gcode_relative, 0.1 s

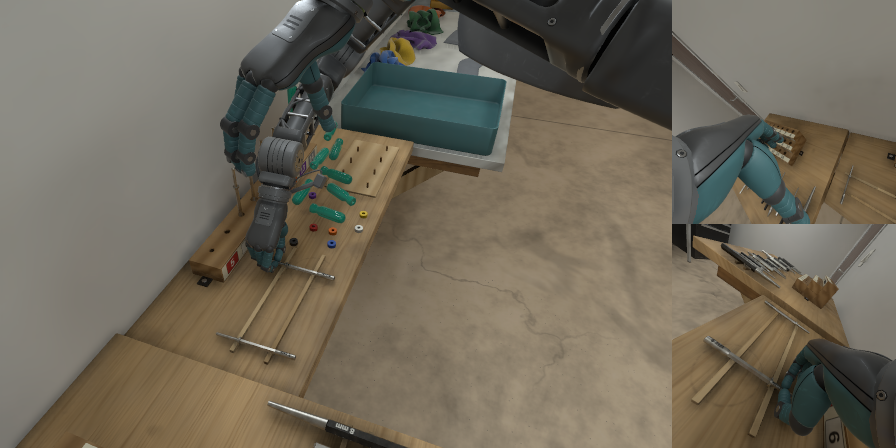R 440 -217 3, -1 1 -100, 84 54 0, 0, tips 18 37 106, 19 53 108, 6 44 67, -10 40 59. L 514 -7 422, 0 0 -100, -100 0 0, 96, tips 15 12 123, 21 -106 124, 4 -106 125, -13 -107 122. Base. Camera 733 369 667, -46 -60 -65, -79 61 0

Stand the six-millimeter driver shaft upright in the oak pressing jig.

T1 G91 G1 X-0.5 Y0.3 Z2.2 A-1.0 B-0.5 C0.0 S0.0
T1 M100 (thumb) -0.2 0.1 -0.9
T1 M100 (middle) 0.1 0.1 -1.8
